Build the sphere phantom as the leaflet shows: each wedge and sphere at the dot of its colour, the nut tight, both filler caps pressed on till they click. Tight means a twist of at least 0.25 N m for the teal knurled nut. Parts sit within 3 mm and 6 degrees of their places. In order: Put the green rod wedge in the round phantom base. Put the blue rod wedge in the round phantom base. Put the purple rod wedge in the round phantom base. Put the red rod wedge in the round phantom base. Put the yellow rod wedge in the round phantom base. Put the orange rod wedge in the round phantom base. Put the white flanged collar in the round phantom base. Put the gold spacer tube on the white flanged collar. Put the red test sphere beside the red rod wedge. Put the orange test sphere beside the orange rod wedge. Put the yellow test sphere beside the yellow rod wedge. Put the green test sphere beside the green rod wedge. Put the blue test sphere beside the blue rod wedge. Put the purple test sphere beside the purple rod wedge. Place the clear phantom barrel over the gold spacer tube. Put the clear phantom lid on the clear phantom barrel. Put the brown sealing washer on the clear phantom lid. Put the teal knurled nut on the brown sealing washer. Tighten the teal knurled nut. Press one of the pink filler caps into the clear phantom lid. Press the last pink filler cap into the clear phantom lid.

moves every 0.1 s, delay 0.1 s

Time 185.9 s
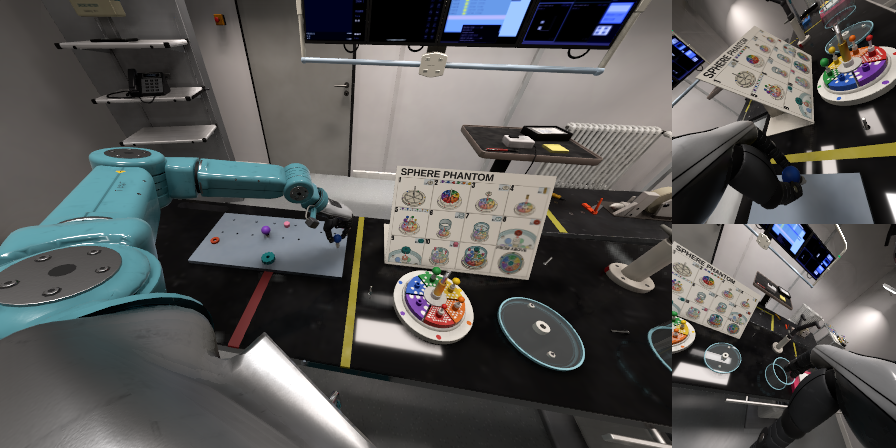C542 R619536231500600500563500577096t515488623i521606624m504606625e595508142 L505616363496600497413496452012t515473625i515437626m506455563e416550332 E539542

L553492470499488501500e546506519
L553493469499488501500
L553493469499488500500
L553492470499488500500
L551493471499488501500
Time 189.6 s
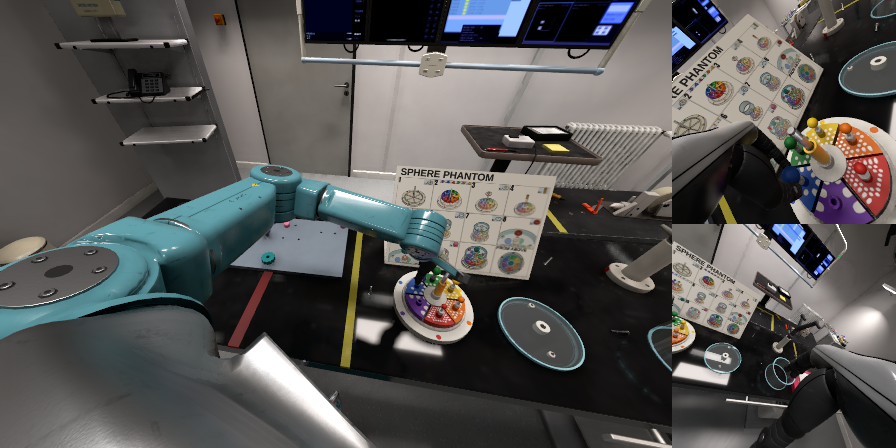C542 R619536231500600500563500577096t515488623i521606624m504606625e595508142 L555619333495600492438491422013t514474625i515436626m506455563e472561338 E539542

Lt500502500i500498500
Lt500502500i500498500
L500499500t500505500i500494500m500500502
L500496500t501509499i500489499m500499504
L500492500i500490499m500501505
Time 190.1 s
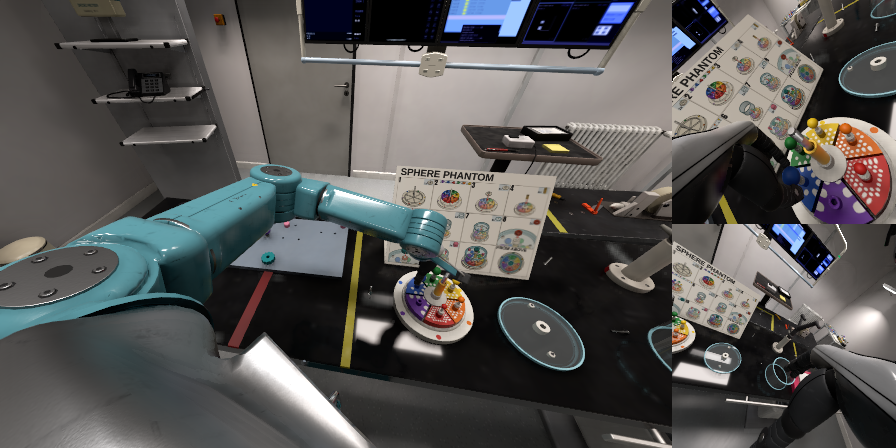C542 R619536231500600500563500577096t515488623i521606624m504606625e595508142 L555619333495600492438491422020t514478625i515431626m506455564e472561338 E539542

L496487502500499500500m500500506
L490484504500498500500m500501505
L477489511500496500500m500501505e478491506
L463497517500493500500m500501504e465492507
L451503522501491500500m500501503
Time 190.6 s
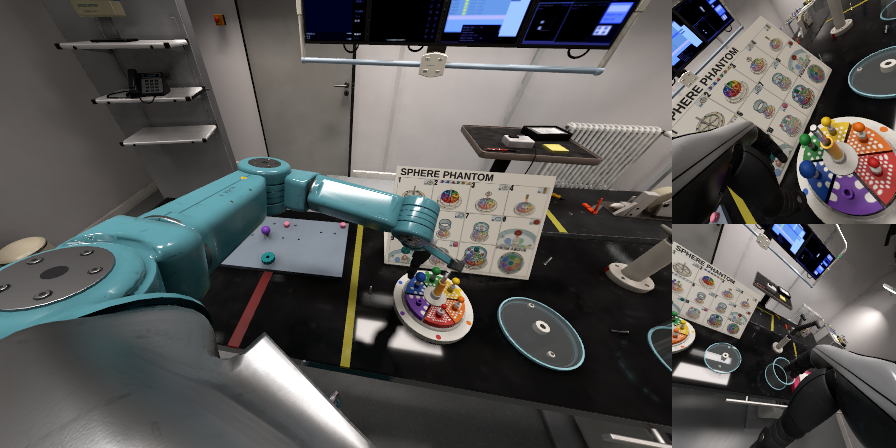C542 R619537231500600500563500577096t515488623i521606624m504606625e595508142 L548613336496600492442492419030t515484624i515423625m506456572e467558340 E539542

L446504524501491500500
L445503525501491500500
L445503525501491500500
L444504525501490500500
L444504525501490500500e449490487
